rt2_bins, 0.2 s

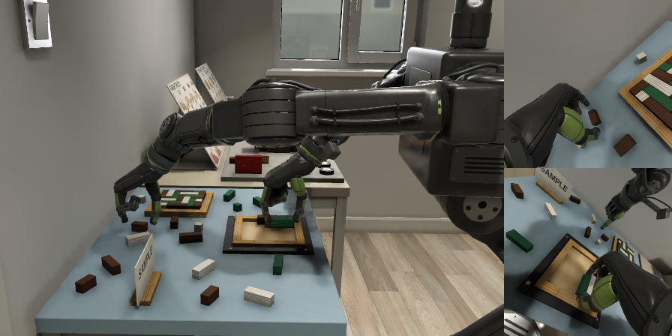R 353 -20 39, 0 0 -100, 100 10 0, 28, tips 15 17 124, 15 74 125, 6 44 63, -10 42 56, -22 41 51. L 662 6 30, 0 0 -100, -100 4 0, 32, tips 15 -14 124, 15 -79 126, 6 -44 75, -10 -40 66, -22 -39 59. Base. Camera 318 911 419, 10 -95 -28, -99 -11 1

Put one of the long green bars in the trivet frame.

0 127 126 124 128 128 128 222 128 128 128 128 128 128 128 128 128 128 128 128 128 128 128 128 128 123 128 128 128 170 128 128 128 128 128 128 128 128 128 128 128 128 128 128 128 128 128 128
